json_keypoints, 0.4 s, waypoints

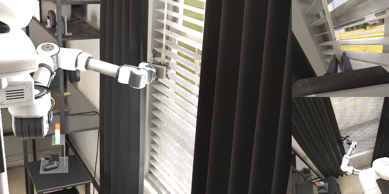R 839 232 1247, 80 60 1, 60 -80 0, 16. Camera 21 -1335 1742, 40 85 -34, 91 -41 4
{"arm": {"points": [743.2, 159.9, 1245.8, 828.3, 246.4, 1246.6, 850.1, 217.4, 1246.6]}}

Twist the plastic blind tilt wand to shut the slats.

{"arm": {"points": [761.1, 142.4, 1245.6, 828.1, 243.0, 1246.1, 850.0, 224.3, 1246.3]}}
